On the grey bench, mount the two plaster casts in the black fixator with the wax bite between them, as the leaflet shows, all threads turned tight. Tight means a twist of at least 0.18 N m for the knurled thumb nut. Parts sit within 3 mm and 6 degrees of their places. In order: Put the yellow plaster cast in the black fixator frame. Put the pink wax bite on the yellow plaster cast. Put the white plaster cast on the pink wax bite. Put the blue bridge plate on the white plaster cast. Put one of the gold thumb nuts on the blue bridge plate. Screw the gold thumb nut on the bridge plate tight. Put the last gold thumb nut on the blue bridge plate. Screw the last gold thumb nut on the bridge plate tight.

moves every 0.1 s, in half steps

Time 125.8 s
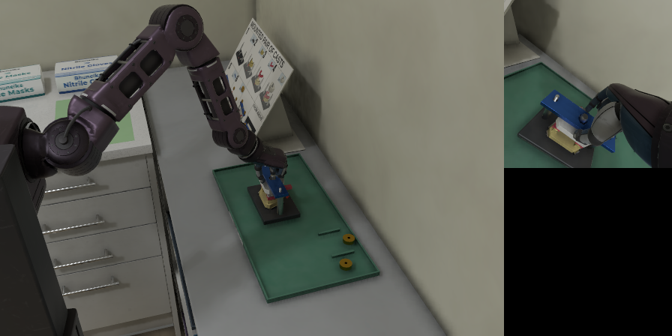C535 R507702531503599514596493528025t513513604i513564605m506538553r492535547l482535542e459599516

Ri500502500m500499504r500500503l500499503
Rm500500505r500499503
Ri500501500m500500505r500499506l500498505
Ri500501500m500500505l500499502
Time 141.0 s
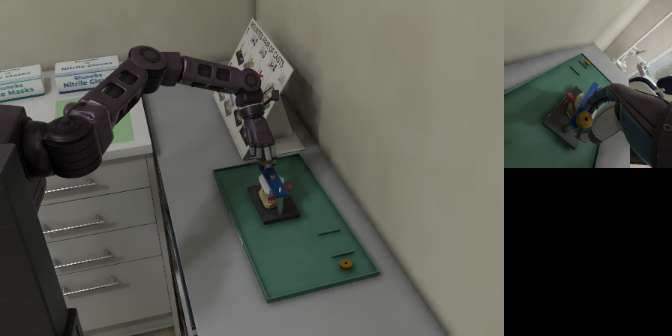C535 R504699545500600500538500408033t512516605i520562605m505562605r492534555l482532550e435632541

R496496498498396504500
R495496498500380500500
R498496495501378498500
R500498496499378497500
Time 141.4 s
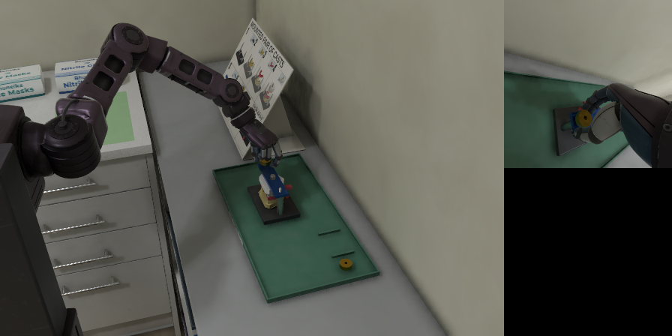C535 R503699545499600500593501462033t512516605i520562605m505562605r492534555l482532550e426619541

R502498496499378497500
R499498497498378499500
R496498498500380500500e631424398
R494498499502378501500e626456394
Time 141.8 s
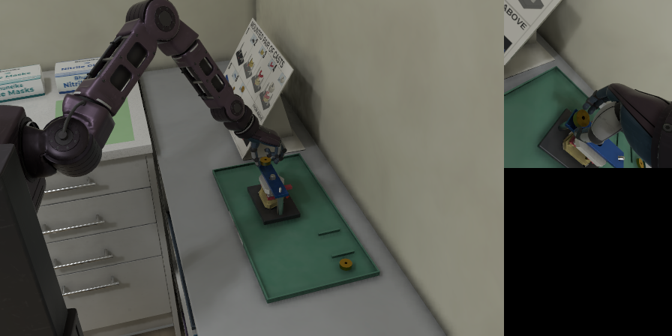C535 R504699544501600498591500542033t512516605i520562605m505562605r492534555l482532550e446599527

R493500501504384502500t500505500i500495500m500496500
R494500499503396503500
R496500498501410503500t500505500i500495500m500496500
R499500497500436500500t500505500i500495500m500496500
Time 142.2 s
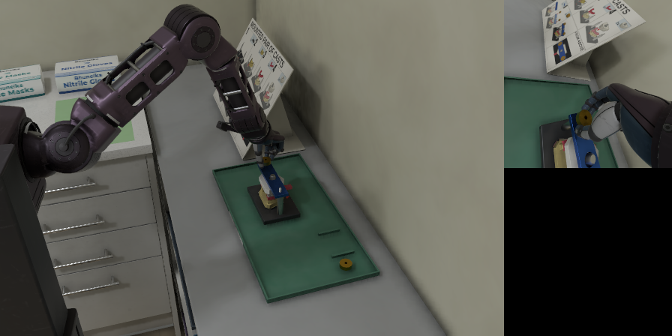C535 R503699545500600499544500590025t513521605i520558606m505558605r492534555l482532550e468596503

Rt500505500i500499500m500498500
R496500498500492500500t500504499i500497499
Rt501509497i499494498m500497498r500500498l500501499
Rt501515495i499490497m500493497l501500498
